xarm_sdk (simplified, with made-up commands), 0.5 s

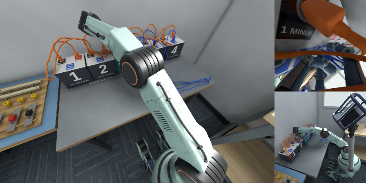R 614 -12 133, 0 -76 -64, 0 -64 76, 35, tips 0 28 102, 24 13 148, -19 9 145. Base. Camera 87 180 448, 54 -24 -81, -41 -91 0
arm.set_servo_cartesian([613.8, -11.7, 132.6, 130.1, 0.2, 0.0])
arm.set_gripper_position(210)
arm.move_thumb(0.0, 28.3, 102.1)
arm.move_index(24.3, 13.4, 148.2)
arm.move_middle(-18.8, 8.8, 144.9)
base.move(0.0, 0.0, 0.0)

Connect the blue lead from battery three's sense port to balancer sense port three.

arm.set_servo_cartesian([613.6, -11.8, 132.9, 130.2, 0.2, -0.1])
arm.set_gripper_position(203)
arm.move_thumb(0.0, 28.0, 101.5)
arm.move_index(20.3, 11.4, 147.2)
arm.move_middle(-20.8, 11.8, 145.9)
base.move(-0.1, 0.0, 0.0)
